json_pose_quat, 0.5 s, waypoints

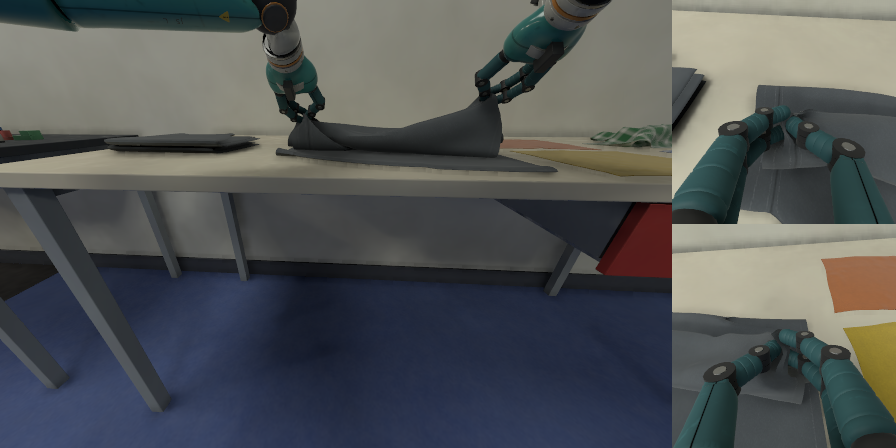R 674 -299 918, 83 -5 -55, -7 -100 -1, 0, tips 0 -11 145, 12 3 148, -12 4 146. L 749 74 884, 83 -5 -56, -7 -100 -1, 0, tips 0 10 144, 12 -2 147, -12 -3 146. Base. Head 0 26. Camera 180 0 881, 90 0 -44, 0 -100 0
{"right": {"position": [0.674, -0.299, 0.918], "rotation": [0.013, 0.880, -0.031, 0.473], "gripper": 0.000, "thumb": [0.000, -0.011, 0.145], "index": [0.012, 0.003, 0.148], "middle": [-0.012, 0.004, 0.146]}, "left": {"position": [0.749, 0.074, 0.884], "rotation": [0.011, 0.882, -0.034, 0.470], "gripper": 0.000, "thumb": [0.000, 0.010, 0.144], "index": [0.012, -0.002, 0.147], "middle": [-0.012, -0.003, 0.146]}, "base": [0.000, 0.000, 0.000], "head": [0.000, 0.451]}

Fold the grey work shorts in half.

{"right": {"position": [0.618, -0.295, 0.880], "rotation": [0.013, 0.876, -0.031, 0.481], "thumb": [0.000, 0.003, 0.139], "index": [0.012, -0.011, 0.142], "middle": [-0.012, -0.006, 0.142]}, "left": {"position": [0.713, 0.076, 0.860], "rotation": [0.011, 0.876, -0.033, 0.480], "thumb": [0.000, -0.001, 0.139], "index": [0.012, 0.011, 0.141], "middle": [-0.012, 0.006, 0.142]}}
